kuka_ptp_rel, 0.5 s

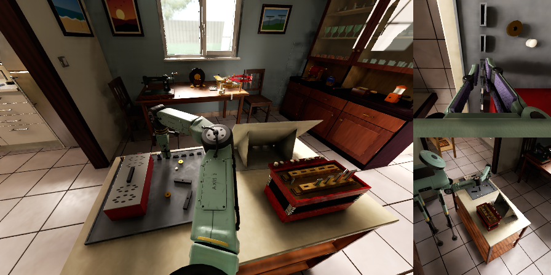R joints 20 101 -99 66 -76 86 130, 851 136 48, 0 0 -100, -100 -7 0, 13. Torso joints 615. Base. Camera 243 -11 571, 81 -11 -58, -13 -99 0

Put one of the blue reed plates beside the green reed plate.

GRIP(0.0)
